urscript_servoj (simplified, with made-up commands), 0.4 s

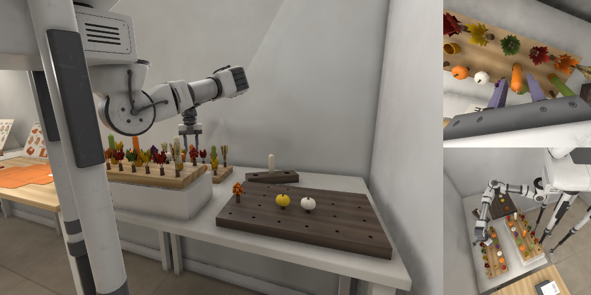R joints 6 102 -101 94 -79 78 32, 652 352 133, -1 0 -100, 81 -59 -1, 40. Torso joints 675. Base. Camera 49 -531 382, 65 72 -23, 73 -68 -5
servoj([0.0976, 1.7717, -1.7594, 1.6420, -1.3736, 1.3699, 0.5602])
rq_move(162)
set_torso([0.675])
set_base([0.000, 0.000, 0.0000])

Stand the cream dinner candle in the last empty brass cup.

servoj([0.1986, 1.8488, -1.6755, 1.6604, -1.2949, 1.4445, 0.4846])
